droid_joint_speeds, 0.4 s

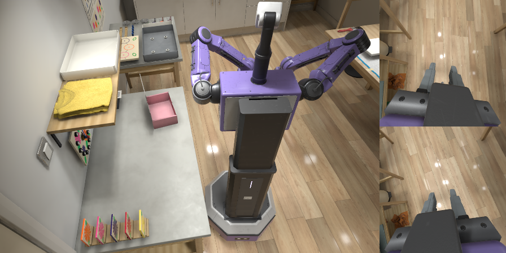R joints 143 47 19 135 -116 -51 111, 481 -241 122, 57 -1 -82, -3 -100 0, 34. L joints 121 5 53 112 -92 -67 131, 486 -17 121, 57 -1 -82, -3 -100 0, 34. Torso joints 745. Base. Camera -853 243 1150, 67 6 -74, 2 -100 -6

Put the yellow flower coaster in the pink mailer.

[0.00, 0.00, 0.00, 0.00, 0.00, 0.00, 0.00, 0.64, 0.00, 0.00, 0.00, 0.00, 0.00, 0.00, 0.00, 0.64, 0.000, -0.022, 0.000, 0.000]
